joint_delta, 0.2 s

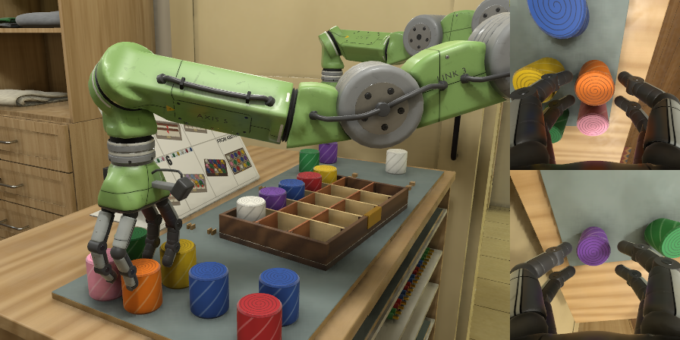R joints 23 49 19 25 144 112 37, 646 -431 100, 2 0 -100, 10 99 0, 57, tips 18 -36 147, 18 37 146, -18 36 147, -18 -36 146. L joints 26 24 35 43 135 127 20, 564 437 74, 0 0 -100, -3 100 0, 57, tips 19 36 147, 18 -36 147, -18 -36 146, -18 36 146. Torso joints 806. Base. Camera 110 889 386, 49 -83 -27, -86 -51 0

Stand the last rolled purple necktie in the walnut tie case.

R500501499500500500500501t500499500i500500500r500500500 L500500499500501498501501t500500500m500500500r500500500 B500500500
